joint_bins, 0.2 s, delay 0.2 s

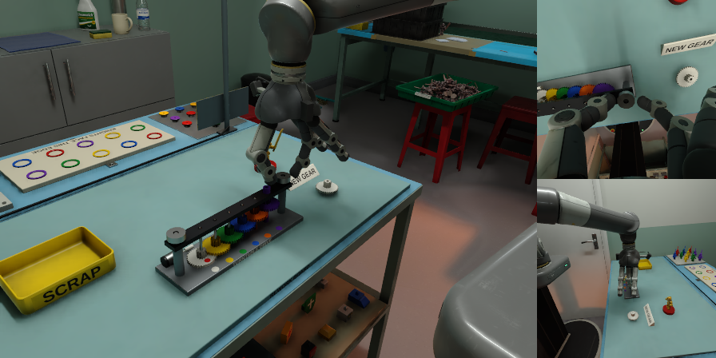R joints 55 63 81 109 -92 88 117, 571 -1 116, 0 0 -100, -7 -100 0, 34, tips 0 -30 175, 30 122 159, 0 28 178, -30 125 157. Torso joints 733. Base. Camera 34 471 493, 68 -55 -49, -62 -79 3

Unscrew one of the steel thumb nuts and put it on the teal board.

128 129 129 128 127 129 161 42 128 129 128 128 128 128 128 127 128 128 128 128 129 128 128 128
